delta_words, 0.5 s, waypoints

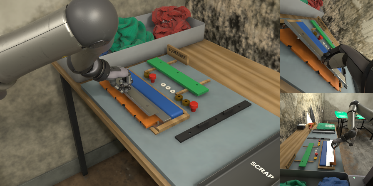R -69 507 758, 17 98 11, 82 -21 54, 0, tips 12 36 103, 20 44 105, 4 44 104, -8 35 48. Base. Camera 582, -2 57 82, 100 3 0

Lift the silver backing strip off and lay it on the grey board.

R right 3 up 3 near 3 cw 1t505532480i496483491m500484489r500501499 B500500500
